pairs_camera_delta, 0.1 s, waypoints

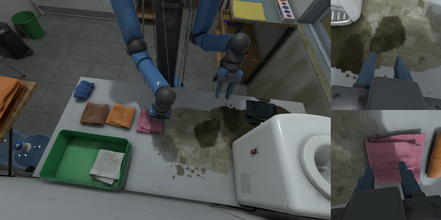R -45 50 776, -21 45 87, -98 -11 -18, 48. L 263 -66 702, -9 86 51, -99 -14 5, 36. Base. Camera 1540, 2 -46 -89

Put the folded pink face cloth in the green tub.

R: position x=+13 y=-2 z=+22 rotation rx=+0.1 ry=+1.4 rz=+4.9 | L: position x=+0 y=+0 z=-1 rotation rx=+0.7 ry=+0.2 rz=+0.2 | base forward=+0 left=+0 turn_left=+0.0
